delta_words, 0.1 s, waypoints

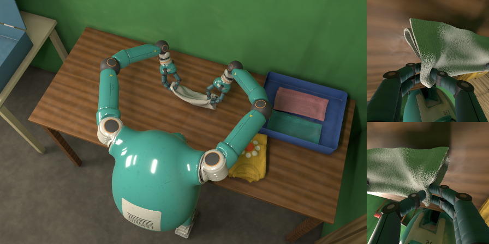R 89 1647 978, -48 84 -24, 82 34 -46, 3, tips 0 -11 143, 12 9 144, -12 10 144. L -110 1650 1056, 21 84 -50, 93 -33 -16, 5, tips 0 11 143, 12 -11 145, -12 -12 145. Base. Camera 1775, -3 89 46, 100 3 0

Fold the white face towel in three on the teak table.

R down 2 close 3t500518491i500487494m500486494 L right 0 tipaway 0 close 5t500481490i500514494m500515494 B500500500
